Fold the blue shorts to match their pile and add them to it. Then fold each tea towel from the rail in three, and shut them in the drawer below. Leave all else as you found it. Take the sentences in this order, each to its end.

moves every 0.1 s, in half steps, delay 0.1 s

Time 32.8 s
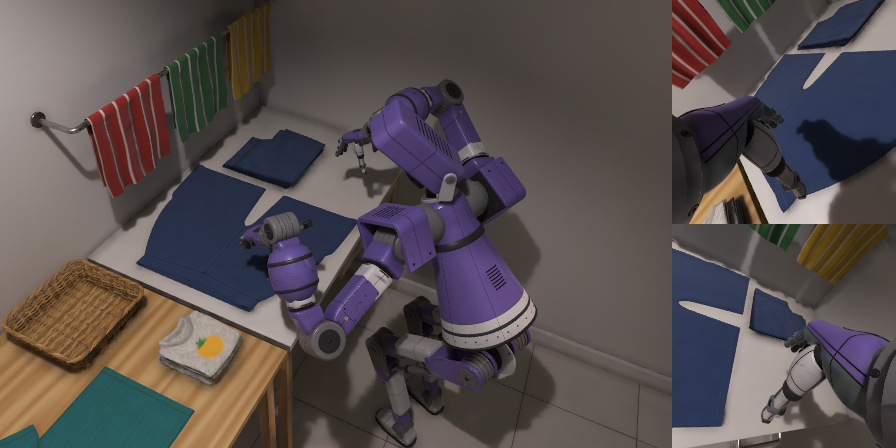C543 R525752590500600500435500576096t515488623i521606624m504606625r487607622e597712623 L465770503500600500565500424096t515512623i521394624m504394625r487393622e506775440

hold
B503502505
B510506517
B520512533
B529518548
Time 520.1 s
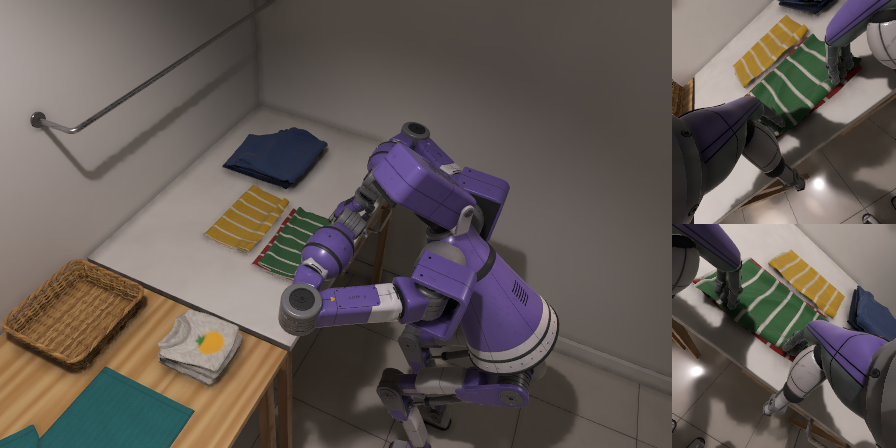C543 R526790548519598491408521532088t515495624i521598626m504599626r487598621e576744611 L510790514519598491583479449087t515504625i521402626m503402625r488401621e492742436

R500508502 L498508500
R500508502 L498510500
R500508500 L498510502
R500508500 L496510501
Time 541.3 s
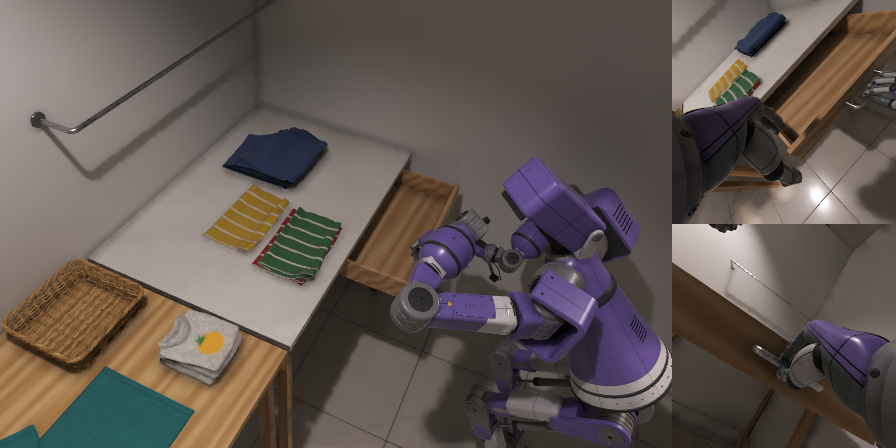C543 R610821568425555536451416524000t515543622i521553624m505551623r488557621e713782586 L586780513509599494572489432070t515496624i521410626m504411625r488409621e557738437

R513490492
R513490492
R513490492
R513490492
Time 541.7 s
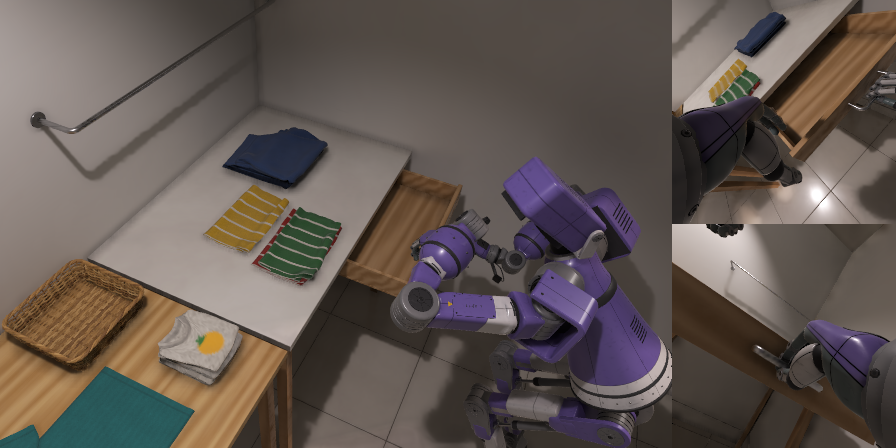C543 R613821567425555536451416524000t515543622i521553624m505551623r488557621e715781586 L586780513509599494572489432070t515496624i521410626m504411625r488409621e557738437

R515490492
R515490492
R513490492
R513490492
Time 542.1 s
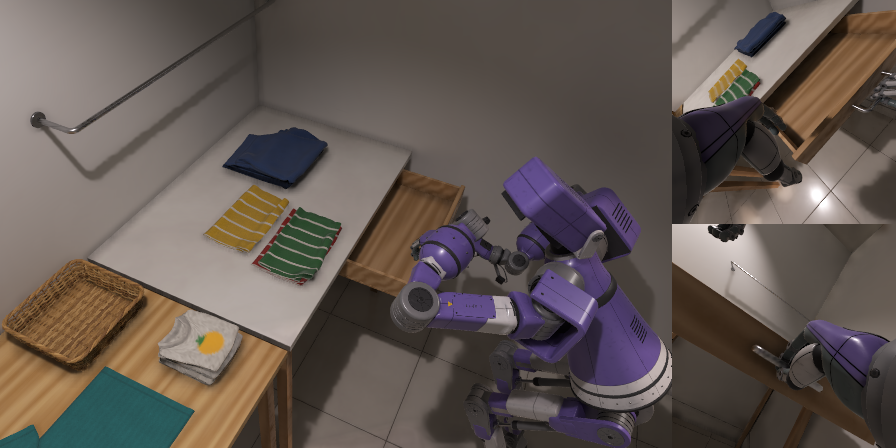C543 R615821566425555536450416524000t515543622i521553624m505551623r488557621e716781585 L586780513509599494572489432070t515496624i521410626m504411625r488409621e557738437

R513490492
R516490490
R516490490
R513490492
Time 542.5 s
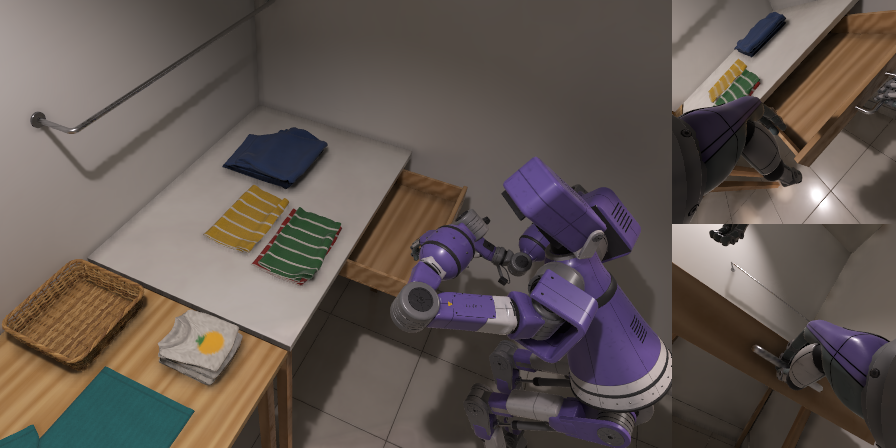C543 R617821565425555536451416524000t515543622i521553624m505551623r488557621e717781585 L586780513509599494572489432070t515496624i521410626m504411625r488409621e557738437

R513490492t505529485m500495497r500497499
R513490492
R516490490
R516490490
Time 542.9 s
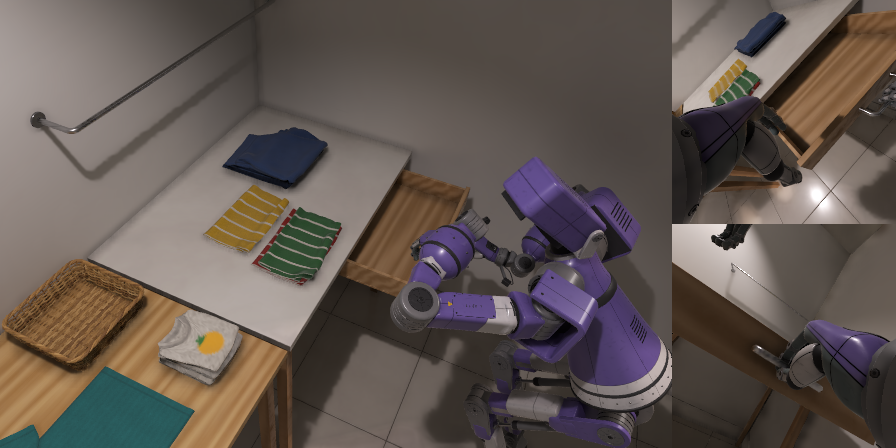C543 R620821564425555536451416524000t515543622i521553624m505551623r488557621e719780585 L586780513509599494572489432070t515496624i521410626m504411625r488409621e557738437

R513490492
R513490492
R513490492
R511490492
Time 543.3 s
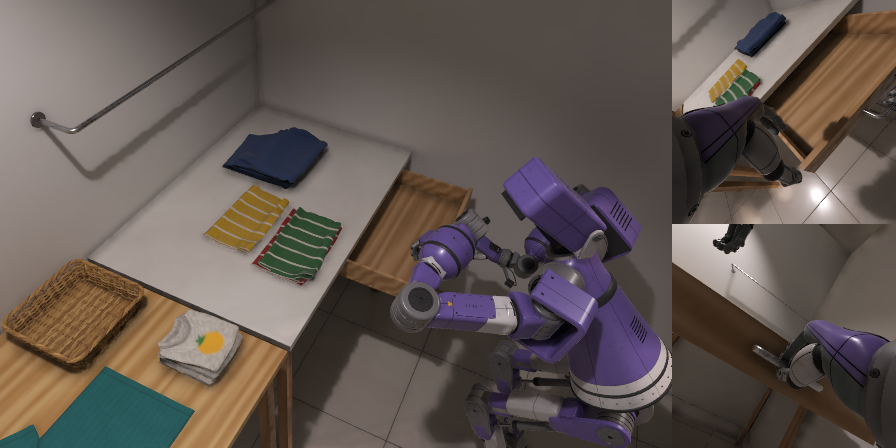C543 R622821563425555536450416524000t515544622i521553624m505551623r488557621e720780584 L586780513509599494572489432070t515496624i521410626m504411625r488409621e557738437

hold
hold
hold
R505490495
R509490493
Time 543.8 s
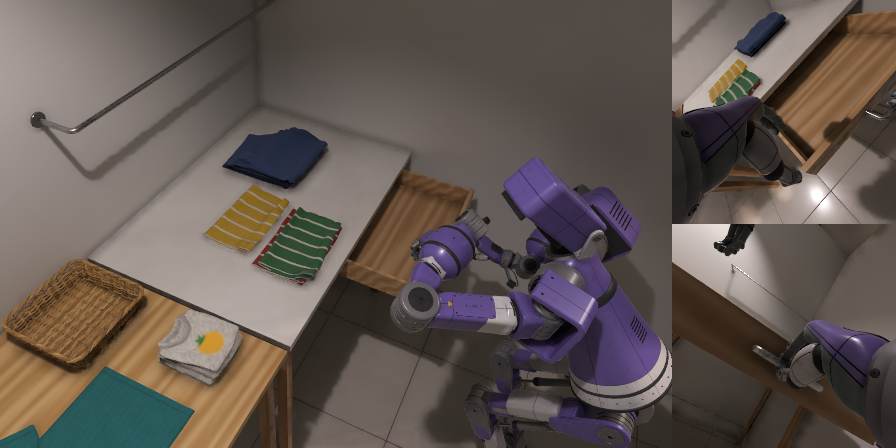C543 R623821563425555536451416524000t515543622i521553624m505551623r488557621e720780584 L586780513509599494572489432070t515496624i521410626m504411625r488409621e557738437

R513490492
R516490490
R514490490
R514490490
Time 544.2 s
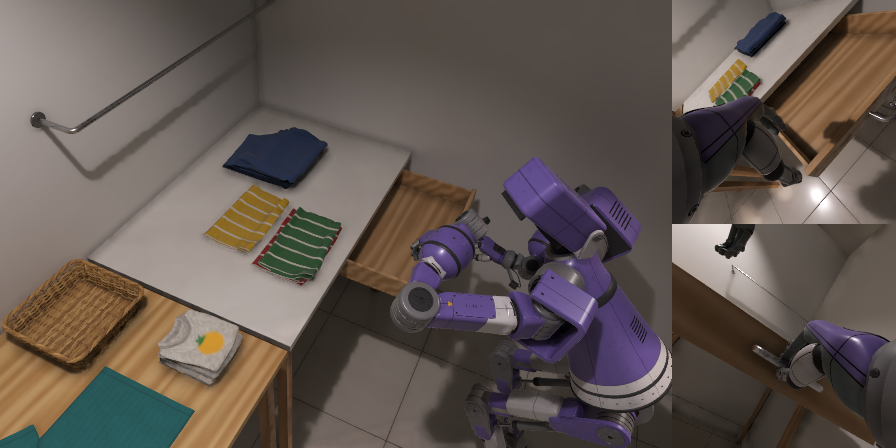C543 R625821562425555536451416524000t515543622i521553624m505551623r488557621e721780584 L586780513509599494572489432070t515496624i521410626m504411625r488409621e557738437

R514490490
R514490490
R514490490
R514490490
